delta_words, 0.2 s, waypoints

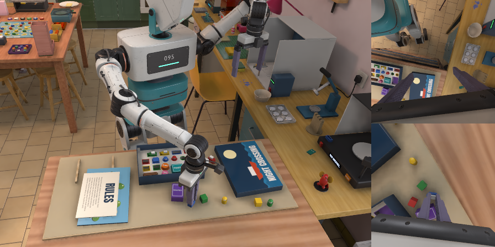R 64 889 700, 0 100 0, -51 0 -86, 15. L 295 595 1171, 0 100 0, 86 0 51, 128. Base. Camera 931, 3 61 79, 100 -5 0

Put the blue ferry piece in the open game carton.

R left 1 up 10 away 2 ccw 2 close 5 L right 0 B500500500
